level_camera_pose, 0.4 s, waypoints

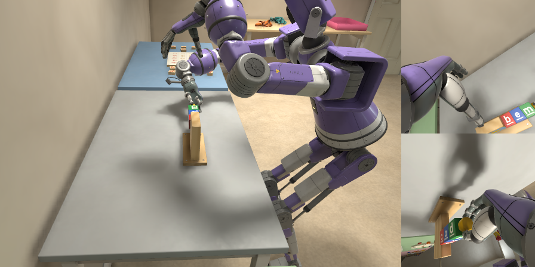R -11 544 1073, 7 0 -100, 52 85 3, 23, tips 9 28 123, 25 66 125, 6 67 124, -10 43 56. L -48 273 930, 0 100 0, 100 0 6, 96, tips 15 12 123, 21 -106 124, 4 -106 125, -13 -107 122. Base. Camera 655, 2 53 85, 100 -4 0
R497636518507500400552585503023t500500500i500500500m500500500r500500500 L488568483500600500600500506096t500500500i500500500m500500500r500500500 B500500500

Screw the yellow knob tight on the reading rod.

R497636518506500400585553505008t511522493i497488496m499491496
